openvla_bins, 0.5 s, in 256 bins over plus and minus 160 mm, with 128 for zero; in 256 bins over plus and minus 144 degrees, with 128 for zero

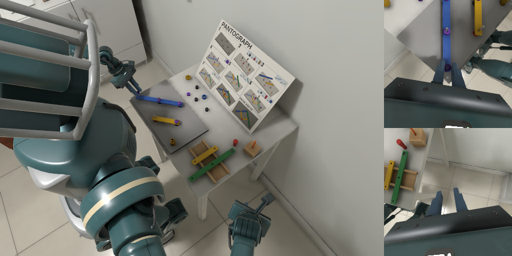R 192 263 780, 29 5 96, 86 42 -28, 27. L -251 -168 1100, 49 60 63, -42 80 -43, 17. Base. Camera 928, -4 -50 -87

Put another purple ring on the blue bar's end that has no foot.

128 128 128 128 128 128 64 128 131 134 128 128 128 30 128 128 128
